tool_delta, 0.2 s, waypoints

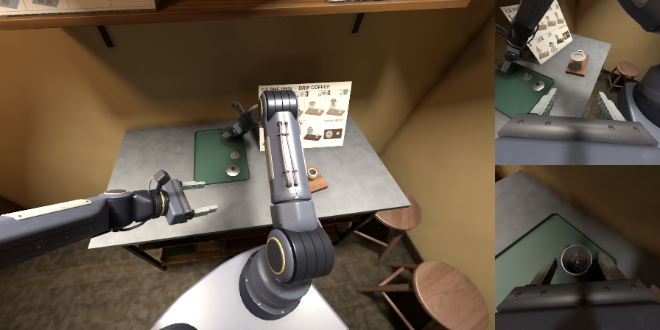R -85 700 746, -56 73 38, 56 0 83, 80. L -119 526 285, 74 53 42, 50 0 -87, 79. Base. Camera 764, 0 80 61, 100 0 0

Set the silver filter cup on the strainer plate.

R492499524500501500500 L500500500 B500500500
